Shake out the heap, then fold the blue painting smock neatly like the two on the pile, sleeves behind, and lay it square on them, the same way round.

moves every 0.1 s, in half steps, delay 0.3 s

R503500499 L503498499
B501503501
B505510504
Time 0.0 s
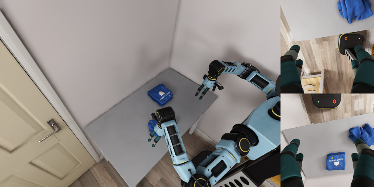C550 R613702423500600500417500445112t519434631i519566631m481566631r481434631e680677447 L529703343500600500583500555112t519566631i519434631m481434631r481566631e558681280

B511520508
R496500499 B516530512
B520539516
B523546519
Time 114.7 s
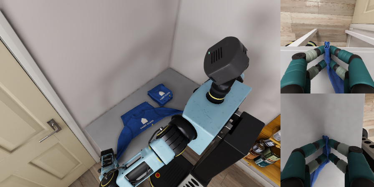C550 R609777439496600504555505417002t518490629i519507629m481509629r481492629e654660444 L451778325496600504429495570000t518508629i519492629m481493629r481509630e477667276

Re523520489 Le498516482
R503500499500500500500e523518489 Le500516483
Re522518487 Le499516485
Re522520487 Le502518484
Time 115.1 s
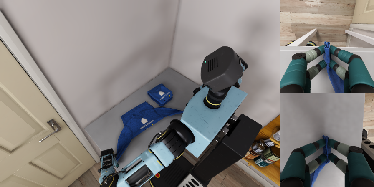C550 R609777439496600503556505417002t518490629i519507629m481509629r481492629e658663443 L451778325496600504428495570000t518508629i519492629m481493629r481509630e476670272

Re521520484 Le501518485
Re521520484 Le503518486
Re519522483 Le503518486
Re519522481 Le505520487
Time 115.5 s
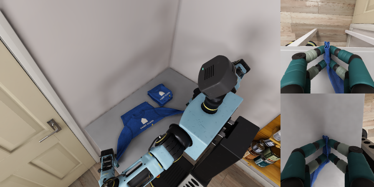C550 R609777439496600504556505417002t518490629i519507629m481509629r481492629e662666441 L451778325496600504428495570000t518508629i519492629m481493629r481509630e476673270

Re519522481 Le505520487
Re517520483 Le506516489
R503502499e514518486 Le505514491
Re510514489 Le505512493
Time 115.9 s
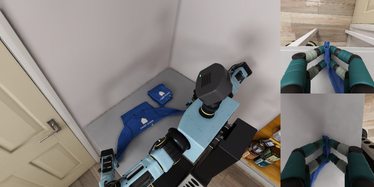C550 R609777439496600504556505417002t518490629i519507629m481509629r481492629e666669438 L451778325496600504428495570000t518508629i519492629m481493629r481509630e477676267

Re508512490 Le504510495
Re505510491 Le503508497
L501502498
hold
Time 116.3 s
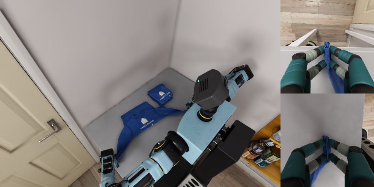C550 R609778439496600504556505417002t518490629i519507629m481509629r481492629e668672435 L451778325496600504429495570000t518508629i519492629m481493629r481509630e478678266

hold
hold
R499502502 L505502504
R499506504 L509504510
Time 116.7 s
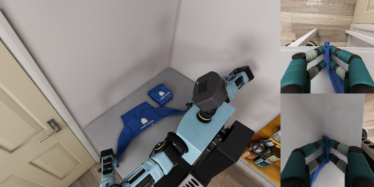C550 R609778439496600503556505417002t518490629i519507629m481509629r481492629e669673434 L451778325497600504428495570000t518508629i519492629m481493629r481509630e478679265

R496508505 L513506517
R495510507 L515508522
R495512509 L518510528
R496512511 L520510528
R497510509 L517508525
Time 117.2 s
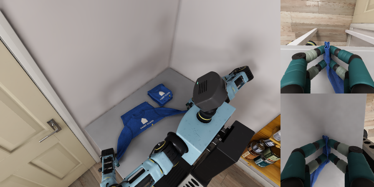C550 R609778440496600503556505417002t518490629i519507629m481509629r481492629e669674435 L452779326497600504428495570000t518508629i519492629m481493629r481509630e478680266

R497508508i500475485r500525485 L513508517t500483491i500526484m500526484r500472482
Rt500508496i500486492m500484491r500514492 L509504510t500493496i500515492m500515491r500483490
Rt500489501i500509501m500507500r500491501 L505502504t500512501i500492500m500491500r500507499
Rt500477502i500526502m500524501r500474502 Lt500525502i500475502m500474502r500524501
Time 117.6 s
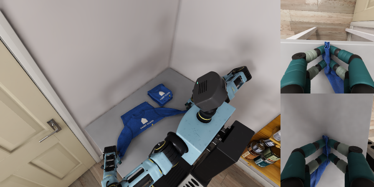C550 R608780441496600503556505417002t518490629i519507629m481509629r481492629e668675436 L455780331497600504428495570000t518508629i519492629m481493629r481509630e476684268

Rt500475502i500530502m500528502r500471502 Lt500527502i500470502m500470502r500528501
Ri500523501m500522501 Lt500518501i500477502m500477501
Rt500493500i500510500m500510500r500490500 Lt500507500i500489500m500489500r500511500
Rt500499500m500503500 Lt500501500i500497500m500497500r500503500
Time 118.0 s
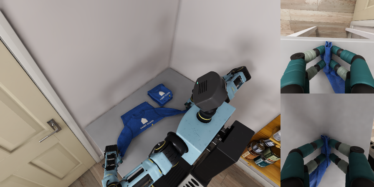C550 R608781442496600503556505417018t518480630i519514630m481515630r481485629e667676436 L456781333497600504428495570016t518519630i519486629m481486629r481515630e476685268

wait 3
R501496498 L503496499
R501494498 L503492499
R500486500 L503484499
R499480502 L500476500
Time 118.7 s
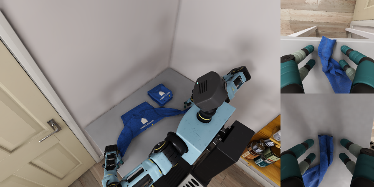C550 R608781442496600503556505417055t518464631i519535631m481536631r481464631e667676437 L456781333497600504428495570055t518536631i519465631m481464631r481536631e476685268

R497472503 L500466500
R492466504 L501456503
R490458505 L500448506
R487456506 L501446509
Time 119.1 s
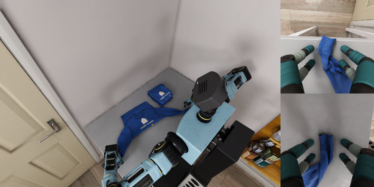C550 R607779442496600503556505417055t518464631i519535631m481536631r481464631e668675436 L456779333496600504428495570055t518536631i519465631m481464631r481536631e476684268

R483458507 L500450513
R478464507t500505500i500496500m500495500r500505500 L501458515t500495500i500504500m500505500r500495500
R473472510497502503500t500506499i500491499m500491499r500509499 L501470520504500495500t500494499i500509499m500509499r500491499
R467480509495502509500t500504500i500496500m500496500r500504500 L500482523507498492500t500496500i500504500m500504500r500496500
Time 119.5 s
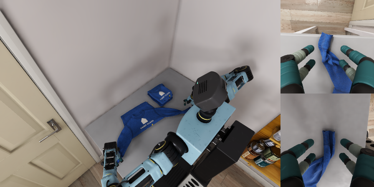C550 R606773443496600503556505417055t518464631i519535631m481536631r481464631e669673434 L456771334496600504428495570055t518536631i519465631m481464631r481536631e477681266

R463484508492504510500t500507499i500489498m500489498r500511498 L503490529510496491500t500493499i500511498m500511498r500489498
R457486508492504512500t500500501i500501501m500501501r500499501 L503492533510496489500t500500501i500499500m500499500r500501500
R451488506492504512500 L507492541510496489500
R444490503491504514500 L508494548510496489500
